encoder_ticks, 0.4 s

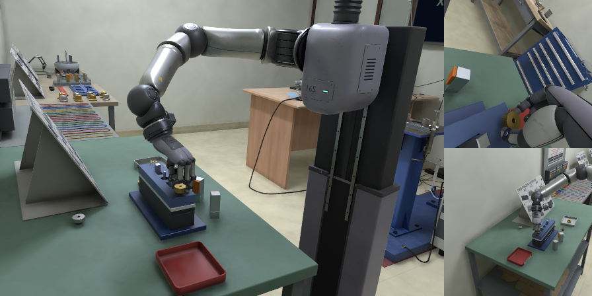R joints 95 36 60 80 141 55 93, 492 -62 110, 0 0 -100, -28 96 0, 12, tips 13 23 104, 13 58 105, 5 37 62, -8 34 55. Torso joints 827. Base. Camera 886 547 436, -61 -73 -31, -78 63 5
3132,2458,2731,2962,3657,2674,3104,12,13,23,104,13,58,105,5,37,62,-8,34,55,827,0,0,2048

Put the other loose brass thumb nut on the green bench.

3088,2337,2768,2781,3641,2934,2822,0,14,40,99,16,39,100,5,37,58,-8,34,52,827,0,0,2048
